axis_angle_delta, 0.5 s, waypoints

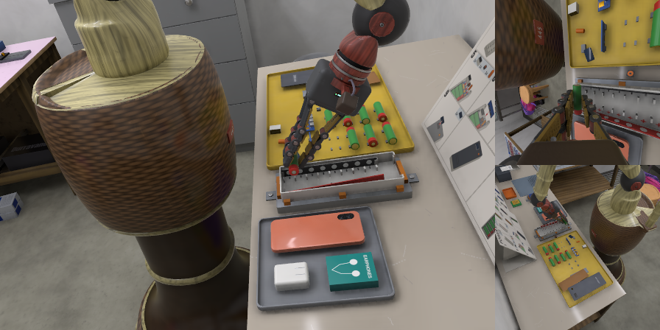R 360 -159 841, -55 -3 -83, 83 6 -55, 17. Camera 435 -822 1314, -20 79 -58, 98 11 -19

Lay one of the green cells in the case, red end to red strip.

position: -1.0 -1.6 -1.2; rotation: -0.49 0.85 0.21 1.6; gripper: 1.1
